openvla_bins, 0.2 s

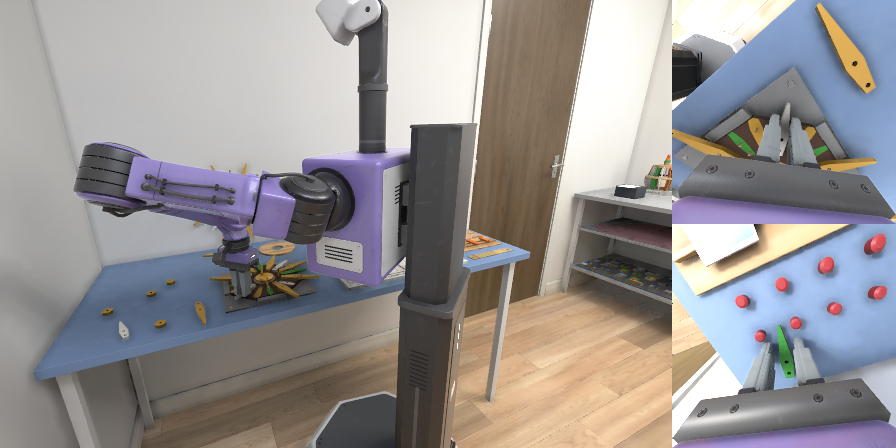R 436 -27 1550, 2 96 29, -98 8 -20, 29. L -257 182 876, 3 95 30, -92 -9 37, 15. Base. Camera 455, -2 -96 -29

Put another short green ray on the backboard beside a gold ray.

128 128 128 128 128 128 78 128 128 128 128 128 128 0 128 128 128
